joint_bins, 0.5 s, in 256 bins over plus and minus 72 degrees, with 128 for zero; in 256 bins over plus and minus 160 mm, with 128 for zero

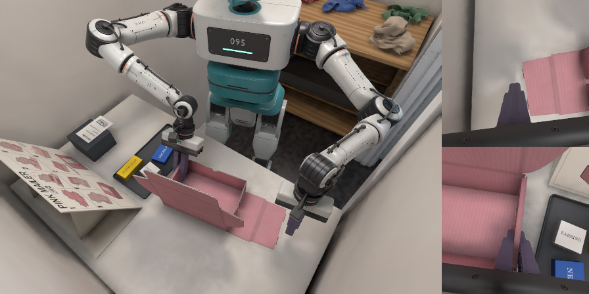R joints 108 23 -124 112 66 -62 103, 502 -103 21, 45 -5 -89, -11 -99 0, 9. L joints 74 44 -67 81 72 -90 27, 582 284 54, 18 -3 -98, -12 -99 1, 0. Torso joints 359. Base. Camera 881 198 800, -56 -21 -80, -31 95 -3

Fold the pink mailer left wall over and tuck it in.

128 128 128 128 128 128 128 14 121 126 126 130 123 134 134 1 128 128 128 128
